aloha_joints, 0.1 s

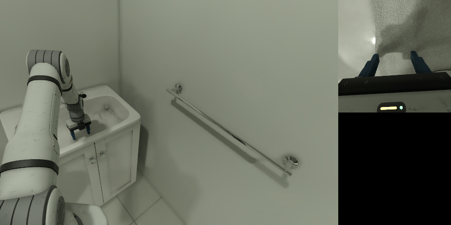R joints -17 64 85 0 31 -28, 630 178 732, -1 0 -100, 70 -71 0, 70. Torso joints 546. Camera -71 -216 1532, 78 -9 -62, 2 -99 16
[-0.303, 1.124, 1.483, 0.003, 0.542, -0.480, 0.64, 0.546]

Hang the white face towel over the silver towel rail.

[-0.303, 1.148, 1.469, 0.003, 0.530, -0.480, 0.64, 0.546]
